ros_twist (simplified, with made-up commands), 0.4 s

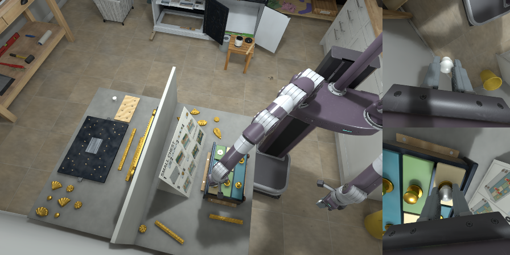R 536 -455 133, 0 1 -100, 51 -86 -1, 26. L 479 51 202, 0 0 -100, -82 57 0, 26. Base. Camera 863 -513 1255, -47 -13 -87, -31 95 3

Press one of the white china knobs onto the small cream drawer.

right_twist: {linear: {x: -0.002, y: 0.001, z: 0.003}, angular: {x: 0.00, y: 0.00, z: 0.00}}
right_gripper: {position: 0.001}
left_twist: {linear: {x: -0.001, y: 0.000, z: 0.000}, angular: {x: 0.00, y: 0.00, z: 0.00}}
left_gripper: {position: 0.001}
cmd_vel: {linear: {x: 0.001, y: 0.000}, angular: {z: 0.000}}
